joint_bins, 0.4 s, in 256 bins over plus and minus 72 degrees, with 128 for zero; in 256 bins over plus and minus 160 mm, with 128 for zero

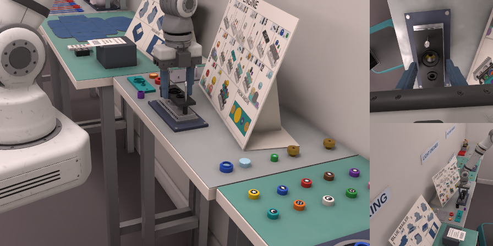R joints -3 24 127 0 29 108, 469 21 64, 0 0 -100, 97 -25 0, 54. Torso joints 471. Base. Camera -191 -827 481, 57 70 -42, 78 -62 2

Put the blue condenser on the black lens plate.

138 121 130 128 133 129 91 128 128 128 128
